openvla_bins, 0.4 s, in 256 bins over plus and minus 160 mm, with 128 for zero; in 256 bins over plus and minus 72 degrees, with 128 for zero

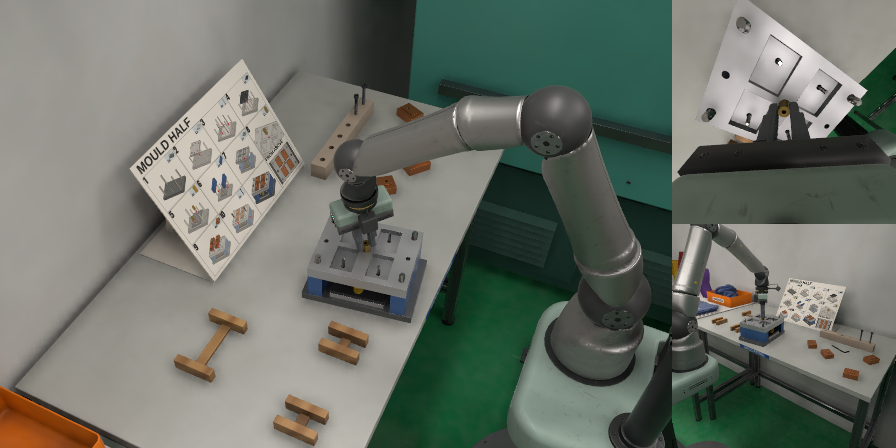R 58 35 1371, 11 65 76, 93 -33 14, 15. Base. Camera 1991, 0 -70 -72

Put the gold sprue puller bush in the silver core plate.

130 132 133 125 123 133 0 128 128 128
